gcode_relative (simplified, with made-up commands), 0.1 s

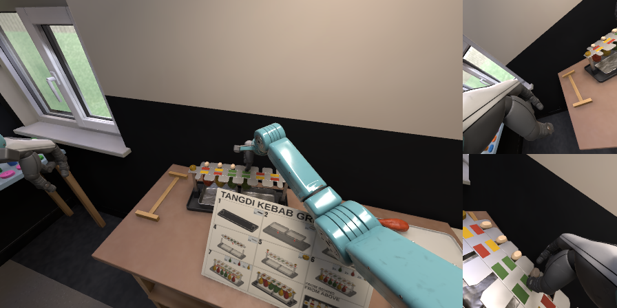R 672 -122 186, 3 16 -99, 100 -7 2, 20, tips 15 23 124, 15 71 126, 7 43 73. L 487 371 334, 0 0 -100, -100 0 0, 20, tips 15 -22 124, 15 -71 126, 6 -43 74. Base. Head -6 36. Camera 129 -9 643, 80 -8 -59, -10 -99 0

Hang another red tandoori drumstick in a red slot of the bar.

T1 G91 G1 X-5.4 Y-15.9 Z7.1 A0.0 B0.0 C-1.0 S20.1
